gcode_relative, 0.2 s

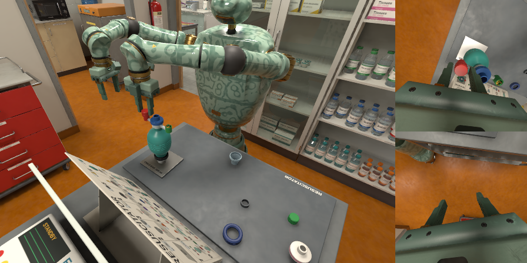R 557 -282 237, 0 0 -100, 95 33 0, 70. L 559 -48 245, 0 -1 -100, -22 97 -1, 38. Base. Camera 925 489 625, -62 -49 -61, -63 77 2

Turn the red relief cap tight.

T2 G91 G1 X0.7 Y-0.3 Z1.4 A0.5 B0.0 C0.1 S33.6
